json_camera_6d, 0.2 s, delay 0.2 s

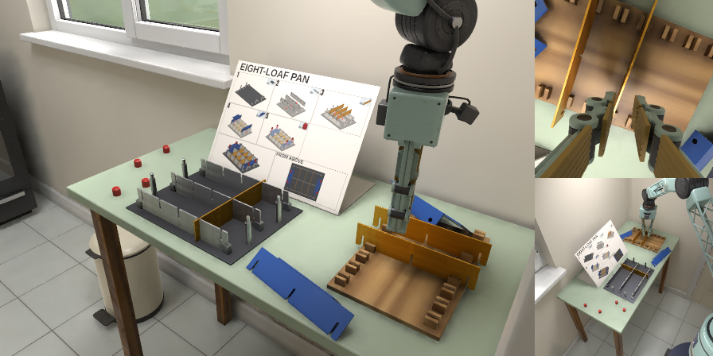R 238 67 782, 0 88 47, -42 43 -80, 24. Base. Camera 542, -1 -88 -47
{"arm": {"position": [0.238, 0.067, 0.782], "rotation": [0.909, 0.200, -0.365, -0.416, 0.427, -0.803], "gripper": 0.024}, "base": [0.000, 0.000, 0.000]}

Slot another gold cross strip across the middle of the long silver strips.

{"arm": {"position": [0.285, 0.081, 0.757], "rotation": [0.804, 0.274, -0.527, -0.594, 0.384, -0.707], "gripper": 0.024}, "base": [0.000, 0.000, 0.000]}
